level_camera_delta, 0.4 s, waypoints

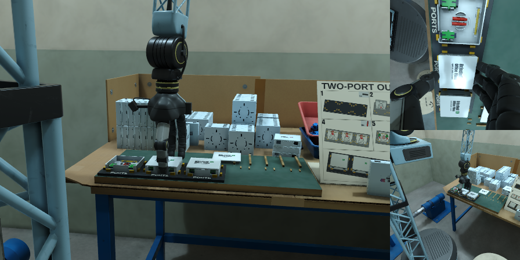R -73 275 916, -1 100 0, 13 0 99, 81, tips 0 -49 176, 30 57 178, 0 56 178, -30 56 178. Base. Camera 339, 0 21 98, 100 -1 0

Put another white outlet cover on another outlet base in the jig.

R500499500500500500502t500499500i500501500m500501500r500501500
